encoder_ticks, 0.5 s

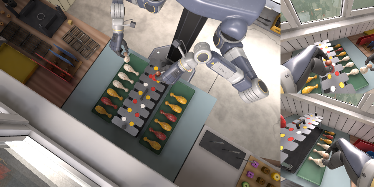R joints 89 71 -67 130 83 -77 43, 378 -225 189, 0 40 -92, 100 0 0, 10, tips 15 28 124, 16 61 126, 7 45 65, -10 42 58, -22 41 53. L joints 40 102 -59 115 82 -79 90, 425 12 313, -1 -52 -86, -100 0 1, 10, tips 16 -27 124, 15 -61 125, 7 -44 65, -10 -43 58, -22 -41 53. Torso joints 510. Base. Camera 706 85 1135, -18 -12 -98, -52 85 0
3066,2854,1291,3527,2997,1170,2539,10,15,28,124,16,61,126,7,45,65,-10,42,58,-22,41,53,2508,3205,1379,3359,2980,1150,3076,10,16,-27,124,15,-61,125,7,-44,65,-10,-43,58,-22,-41,53,510,0,0,2048

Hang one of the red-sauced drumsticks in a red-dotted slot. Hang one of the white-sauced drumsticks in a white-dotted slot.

3072,2854,1300,3513,3010,1168,2525,0,16,36,122,17,53,124,7,45,65,-10,43,58,-21,41,53,2250,3270,1252,3284,2863,1173,3287,0,17,-34,123,16,-53,123,7,-44,65,-10,-42,58,-22,-41,53,509,0,0,2048
